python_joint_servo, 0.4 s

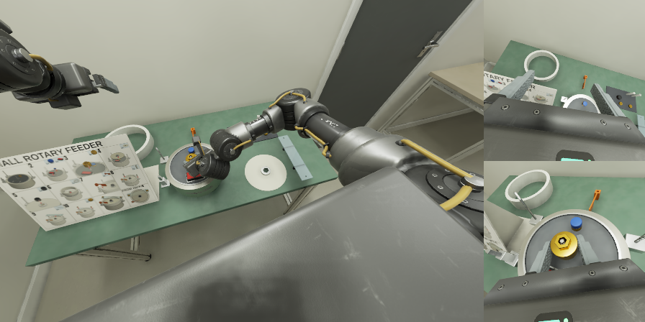R joints 72 16 -102 111 -38 -69 -51, 541 10 927, 74 31 -60, 38 -92 -1, 48. L joints 138 24 -124 119 -57 -16 -2, 604 180 1233, 74 -4 -67, -5 -100 0, 110. Torso joints 790. Base. Camera 116 -28 1474, 51 -22 -83, -40 -92 0
right.servo_j([1.254, 0.278, -1.784, 1.944, -0.655, -1.207, -0.890])
right.gripper.move(0.048)
left.servo_j([2.401, 0.416, -2.167, 2.085, -0.998, -0.285, -0.027])
left.gripper.move(0.110)
torso.move(0.790)
base.move(0.000, 0.000, 0.000)

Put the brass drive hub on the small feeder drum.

right.servo_j([1.271, 0.265, -1.863, 1.923, -0.543, -1.204, -0.928])
right.gripper.move(0.038)
left.servo_j([2.402, 0.417, -2.168, 2.087, -0.999, -0.286, -0.026])
